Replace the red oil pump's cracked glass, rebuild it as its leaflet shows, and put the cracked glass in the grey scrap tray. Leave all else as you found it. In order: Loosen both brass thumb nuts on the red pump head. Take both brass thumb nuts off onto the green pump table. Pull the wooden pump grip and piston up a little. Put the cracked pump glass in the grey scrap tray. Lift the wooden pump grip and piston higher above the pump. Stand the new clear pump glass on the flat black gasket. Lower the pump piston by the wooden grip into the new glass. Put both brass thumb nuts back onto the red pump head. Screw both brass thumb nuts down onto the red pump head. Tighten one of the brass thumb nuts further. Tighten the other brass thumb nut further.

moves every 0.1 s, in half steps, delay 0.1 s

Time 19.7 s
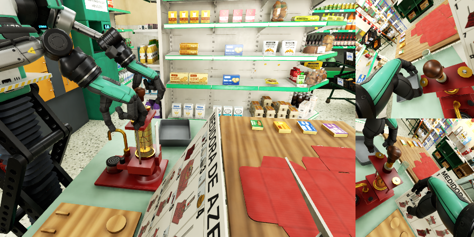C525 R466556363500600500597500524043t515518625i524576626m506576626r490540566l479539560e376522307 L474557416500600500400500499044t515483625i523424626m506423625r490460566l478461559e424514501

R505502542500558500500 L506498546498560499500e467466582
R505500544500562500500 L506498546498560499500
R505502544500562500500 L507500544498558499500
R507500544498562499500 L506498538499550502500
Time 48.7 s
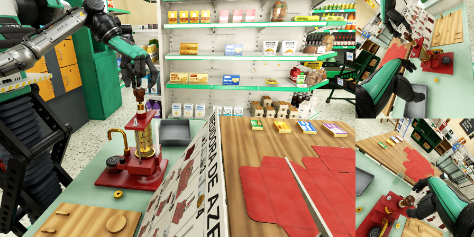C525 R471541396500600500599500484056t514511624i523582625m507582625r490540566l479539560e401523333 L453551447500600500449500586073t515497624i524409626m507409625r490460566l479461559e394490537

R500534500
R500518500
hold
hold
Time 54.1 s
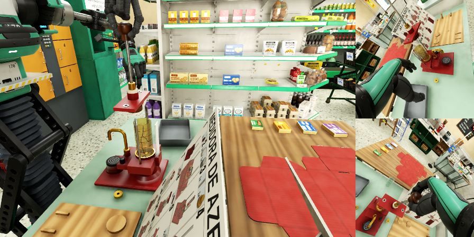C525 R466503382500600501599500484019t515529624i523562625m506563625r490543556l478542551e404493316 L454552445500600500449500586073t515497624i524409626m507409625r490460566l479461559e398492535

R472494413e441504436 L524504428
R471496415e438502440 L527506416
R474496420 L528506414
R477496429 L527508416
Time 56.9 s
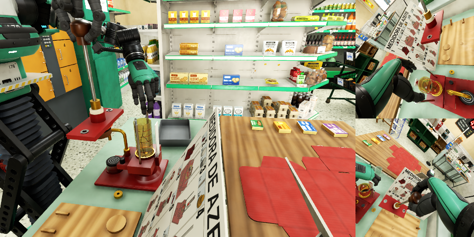C525 R456503350500600501599500484019t515529623i523562625m506563625r490543556l478542551e381493297 L471556396500600500449500586073t515497624i524409626m507409625r490460566l479461559e429507497

hold
hold
L499512502
L497528501
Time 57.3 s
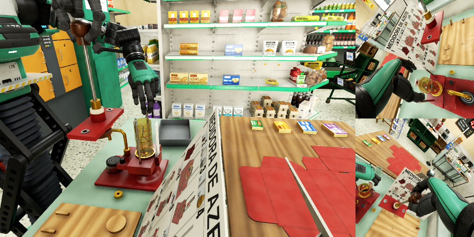C525 R456503350500600501599500484019t515529623i523562625m506563625r490543556l478542551e381493297 L471556396500600500449500586073t515497624i524409626m507409625r490460566l479461559e429507497

L497548503
L497558503
L497556501e495516496
L497548501
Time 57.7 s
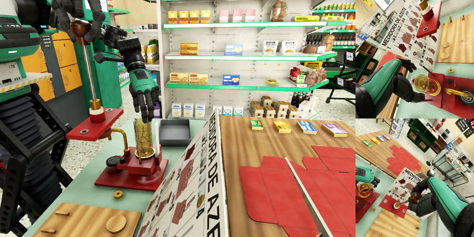C525 R456503350500600501599500484019t515529623i523562625m506563625r490543556l478542551e381493297 L470566396500600500449500586073t515497624i524409626m507409625r490460566l479461559e427511496

L499540502
L500532500
L498518499
Rt500509498
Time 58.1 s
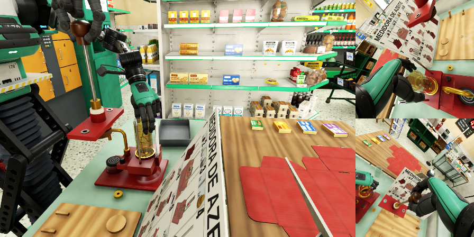C525 R456503350500600501599500484019t515529623i523562625m506563625r490543556l478542551e381493297 L470574396500600500449500586073t515497624i524409626m507409625r490460566l479461559e427513495

hold
Lt500497500i500502500m500503500
Lt500495500i500504500m500505500
Lt500495500i500504500
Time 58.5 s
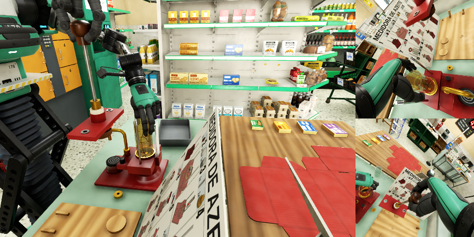C525 R456503350500600501599500484019t515529624i523562625m506563625r490543556l478542551e381493297 L470574396500600500449500586071t515496624i524410626m507411625r490460566l479461559e427513495

Lt500495500i500504500m500505500
Lt499496500i500504500m500505500
Lt499496500i500505500m500505500
Lt500496500i500505500m500505500
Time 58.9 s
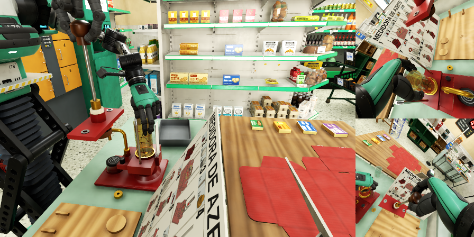C525 R456503350500600501599500484019t515529624i523562625m506563625r490543556l478542551e381493297 L470574396500600500449500586059t515490624i524415626m507417625r490460566l479461559e426513495

Lt500501500i500505500m500505500
Li500505500m500505500
Li500505500m499500500
Li500505500m500499500
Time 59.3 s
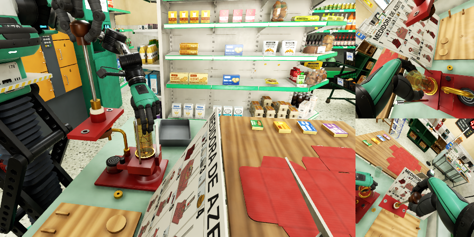C525 R456503350500600501599500484019t515529624i523562625m506563625r490543556l478542551e381493297 L470574396500600500449500586054t515491624i524421626m507422625r490460566l479461559e427513495

Lt500499500i500501500m500501500
Lt500492500i499503499m500505499r500500499l500500499
Lt501484499i499506499m500508498r500500497l501500497
L499498502t501480498i499510499m500510498
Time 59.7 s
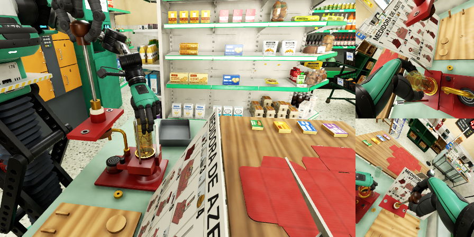C525 R456503350500600501599500484019t515529624i523562625m506563625r490543556l478542551e381493297 L470574396500600500449500586052t515490624i524423625m506423625r490460566l478461559e427513495

L499490502i499510499r500500497l501499497
L500478500t501480497i499511498m499511497r500500497l501500498
L498466499m499510497l500500498
L498454499r500500497l500500498
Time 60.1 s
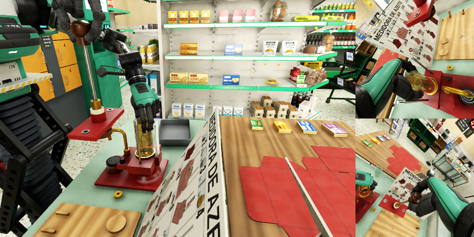C525 R456503350500600501599500484019t515529624i523562625m506563625r490543556l478542551e381493297 L470572396500600500449500586050t515489624i524424625m506424625r490460562l479461555e427512496

L498430499m500510498l500500498
L500406500r500499497l500499498
L500388500
L497382501e518446504
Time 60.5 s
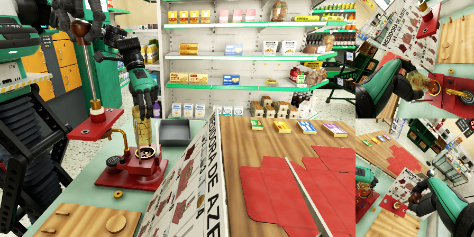C525 R456503350500600501599500484019t515529624i523562625m506563625r490543556l478542551e381493297 L470557396500600500449500586050t515489624i524424625m506424625r490460559l479460553e429506497

L498384499r499499498l500499499e517448499
L497392501e514456496
L498418499e510468495
L498444499
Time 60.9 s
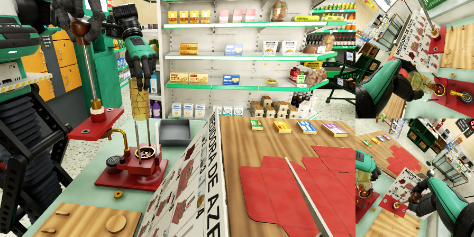C525 R456503350500600501599500484019t515529624i523562625m506563625r490543556l478542551e381493297 L470534396500600500449500586050t515489624i524424625m506424625r490458557l478459552e432497497

L498472499t500480497r500498499l500499499
hold
hold
L499498502
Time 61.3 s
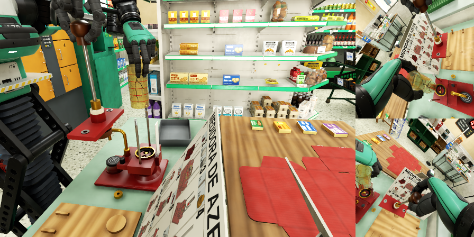C525 R456503350500600501599500484019t515529624i523562625m506563625r490543556l478542551e381493297 L470529396500600500449500586050t515489624i524424625m506424625r490457556l478458551e432496497

hold
Rt501510498i499494498m500493497 L500498506
L504498520500496500500
L512496542500490500500
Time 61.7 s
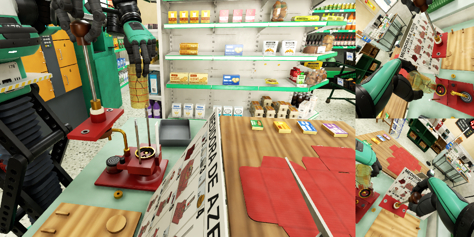C525 R456503350500600501599500484019t515529624i523562625m506563625r490543556l478542551e381493297 L471529398500600500448500586050t514489624i524424625m506424625r490457556l478458551e432496498

L522496575500482500500
L532496601500476500500
L540498623500472500500
L542498634500470500500
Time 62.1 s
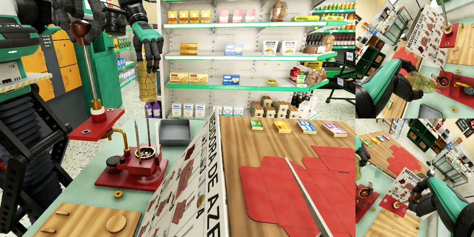C525 R456503350500600501599500484019t515529624i523562625m506563625r490543556l478542551e381493297 L477529416500600500435500576050t514489624i524424625m506424625r490457556l478458551e425495511

L543498638502468501500e444484574
L544498636502466501500e445480566
L544504635500466500500e449484553
L543518632500466500500e449490546
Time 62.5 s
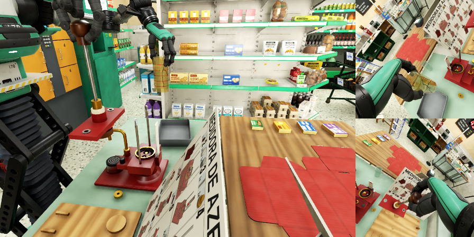C525 R456503350500600501599500484019t515529624i523562625m506563625r490543556l478542551e381493297 L487530445500600500419500559050t514489624i524424625m506424625r490457556l478458551e414492524

L540546623500466500500e454496538
L536574609502470501500
L526604580502482501500
L517624552
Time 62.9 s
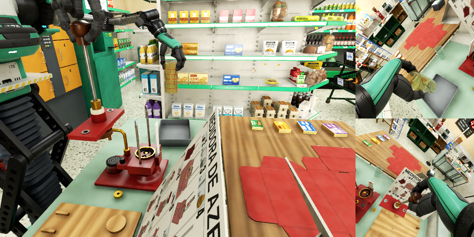C525 R456503350500600501599500484019t515529624i523562625m506563625r490543556l478542551e381493297 L495544467499600500409499542050t514489624i524424625m506424625r490457556l478458551e406493530

L506638525
L501640509
L498640499
L499634497e515544473
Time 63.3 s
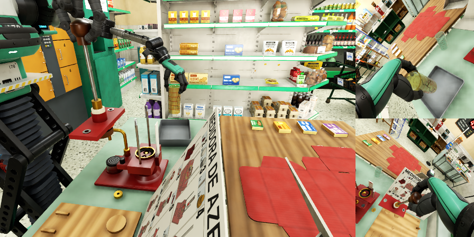C525 R456503350500600501599500484019t515529624i523562625m506563625r490543556l478542551e381493297 L496573471499600500409499542050t514489624i524424625m506424626r490457556l478458551e407502527

L497616495e515538473
L499588496
L499560497
L499536497
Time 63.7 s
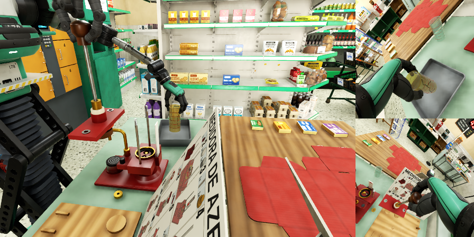C525 R456503350500600501599500484019t515529624i523562625m506563625r490543556l478542551e381493297 L496593471499600500409499542050t514489624i524424625m506424626r490457556l478458551e409509522

L499524497
L498518499
L498510499
hold
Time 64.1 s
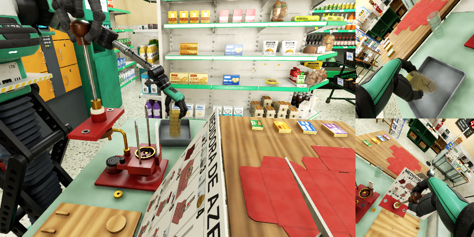C525 R456503350500600501599500484019t515529624i523562625m506563625r490543556l478542551e381493297 L495597470500600500409499542050t514489624i524424625m506424625r490457556l478458551e410511521

hold
hold
hold
hold
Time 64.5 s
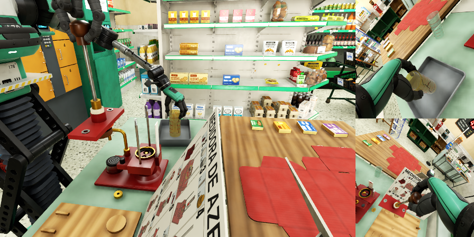C525 R455503350500600501599500484019t515529624i523562625m506563625r490543556l478542551e381493297 L495597470500600500409499542050t514489624i524424625m506424625r490457556l478458551e410511521

hold
Lt502480498m500510497
hold
hold
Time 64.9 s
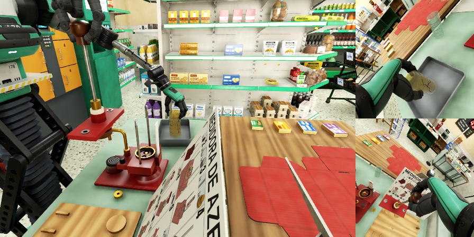C525 R455503350500600501599500484019t515529624i523562625m506563625r490543556l478542551e381493297 L495597470500600500409499542050t515489624i524425625m506424625r490457556l478458551e410511521

Lt502481498i499508499m500509498
Lt501492500i499504500m500504499
Lt499500500i500499500m500499500
Lt500501500i500499500m500499500
Lt500501500i500498500m500498500
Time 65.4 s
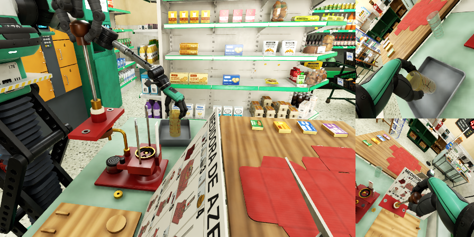C525 R456503350500600501599500484019t515529624i523562625m506563625r490543556l478542551e381493297 L495597470500600500409499542052t515491624i524423625m506423625r490457556l478458551e410511521

Lt500502500i500498500m500498500
Lt500504500i500496500m500496500
L500500500t500508500i500489500m500489500r500502504l501502503
Lt500511500i500485500m500485500r500501503l501503504
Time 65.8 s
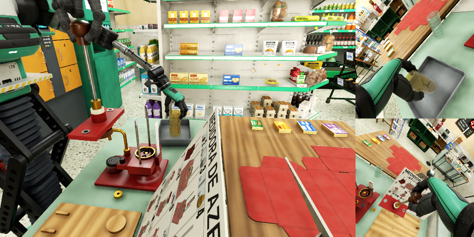C525 R456503350500600501599500484019t515529624i523562625m506563625r490543556l478542551e381493297 L495597470499600500409499542062t515495624i524418625m506417625r490457557l478458551e410511521

Lt500506500r500502507l500501504
Lr500500504l500501502
Lr500500504l500500502
Lr500500502
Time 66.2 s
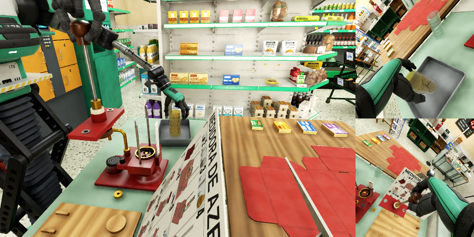C525 R456503350500600501599500484019t515529624i523562625m506563625r490543556l478542551e381493297 L495597470499600500409499542080t515501624i524406625m506406625r490459563l478460556e410511521

L497486501r500500502l500500502
Rt502510498 L497468501r500500502
L500440500r500500502l501500502
L501418498t500501500i500498500m500499500r500501501
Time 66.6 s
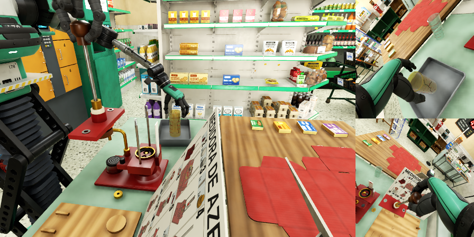C525 R456503350500600501599500484019t516528624i523562625m506563625r490543556l478542551e381493297 L495591470500600500409500542080t515501624i524406625m506406625r490459565l478460558e409508523

L508406484500498500500t500502500i500497500m500498500r500501501
L516410463m500498500l500500501
L531422430500498500500
L545436401500498500500e558500445
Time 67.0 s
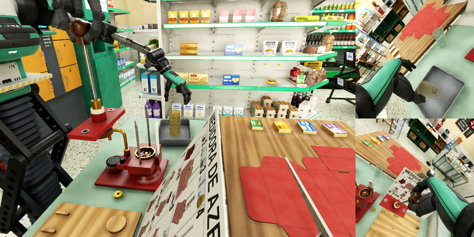C525 R455502350500600501599500484019t516528624i523562625m506563625r490543556l478542551e381493297 L499573463500600500409500541085t514503624i524403625m506404625r490460566l478460559e411504523

L555444385500496500500
L558444382500496500500
L555446383500496500500
L553446383500494500500
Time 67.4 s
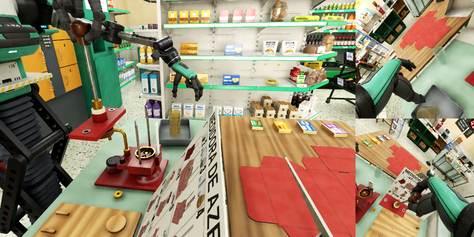C525 R456503350500600501599500484019t516528624i523562625m506563625r490543556l478542551e381493297 L510562439499600500408499538085t514503624i524403625m506404625r490460566l478460559e425505505

L553446385
L555446385501496498500e550472380
Rt499510497m500494497 L552448393499496497500
L546454404499496497500
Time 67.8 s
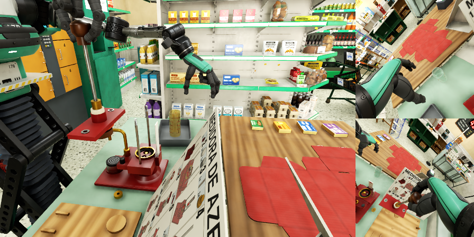C525 R456503350500600501599500484019t516528624i523562625m507563625r490543556l478542551e381493297 L521552415499600500406499535085t515503624i524403625m506404625r490460566l478460559e435500481

L534466427501496498500
L523476451
L512488477
L504494493
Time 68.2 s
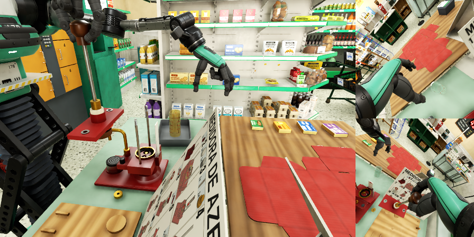C525 R456503350500600501599500484019t515529624i523562625m507563625r490543556l478542551e381493297 L527546403499600500406499534085t515503624i524403625m506404625r490460566l478460559e437496464

hold
hold
L499500502
hold
